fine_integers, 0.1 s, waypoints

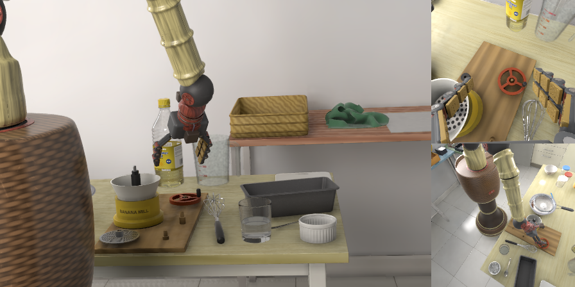R 763 69 158, 42 51 -75, 77 -64 0, 110. Base. Camera -828 -961 595, 85 49 -21, 49 -87 -6
76325,6884,15752,-24284,-11342,-9219,11033,0,0,0

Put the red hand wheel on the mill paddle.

79770,6911,10329,-23843,-12075,-9053,11042,85,11,1
